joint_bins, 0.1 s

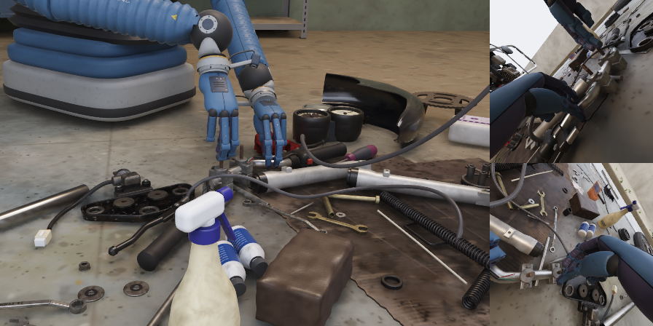R joints 37 26 -30 79 1 -71 70, 744 -355 95, -11 6 -99, 73 -67 -13, 20, tips 15 24 145, 23 58 141, 7 60 142, -9 34 63. L joints 49 -3 -55 44 -5 0 27, 778 -216 34, 33 -30 -90, -66 60 -44, 19, tips 14 -24 144, 23 -58 143, 6 -58 143, -9 -35 58. Torso joints 74. Camera 1291 -1135 442, -50 79 -37, 84 54 3

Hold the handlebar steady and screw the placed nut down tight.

132 138 117 128 151 148 88 45 128 128 128 128 128 128 128 128 128 128 128 129 128 128 128 128 128 128 128 8 128 128 128 128 128 128 128 128 128 128 128 128 128
